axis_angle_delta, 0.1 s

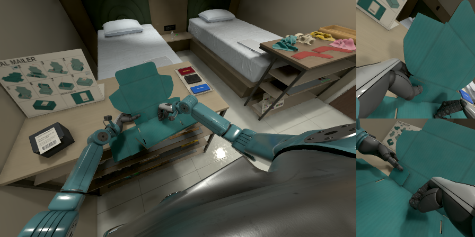R 534 -131 16, 3 35 -93, 96 24 12, 0, tips 14 48 122, 21 51 126, 4 45 120. L 592 -20 51, 8 -96 -26, -92 -17 35, 5, tips 16 -37 122, 20 -58 123, 1 -55 126. Base. Head -27 53. Camera 129 -33 562, 53 -27 -80, -45 -89 0

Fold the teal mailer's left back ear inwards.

right position: -0.4 0.3 -1.5; rotation: 0.18 0.97 0.14 1.2; thumb: 0.5 2.5 -1.3; index: -0.2 -2.1 -1.0; middle: 0.1 -0.3 0.0
left position: 0.1 -0.1 -0.2; rotation: 0.13 0.99 -0.06 0.3; gripper: 0.9; thumb: 0.0 0.2 0.0; index: 0.0 -0.2 0.0; middle: 0.0 -0.2 -0.1
base: 0.0 0.0 0.0
